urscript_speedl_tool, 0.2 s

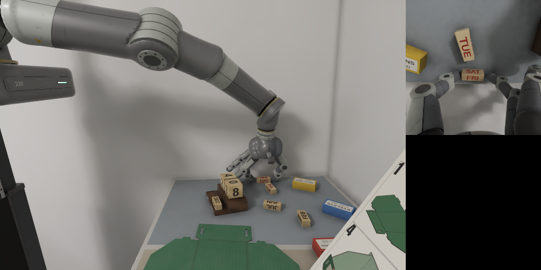R 201 365 780, 1 97 26, -99 -2 11, 61, tips 0 -43 176, 30 119 162, 0 41 178, -30 124 157. Base. Camera 392, -2 24 97, 100 6 0

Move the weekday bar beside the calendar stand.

speedl(in_tool([0.000, 0.000, 0.000, 0.00, 0.00, 0.00]), a=5)
rq_move(158)
set_thumb([0.000, 0.026, 0.000])
set_index([0.000, 0.000, 0.000])
set_middle([0.000, -0.023, 0.000])
set_ring([0.000, 0.006, -0.005])
set_base([0.000, 0.000, 0.00])
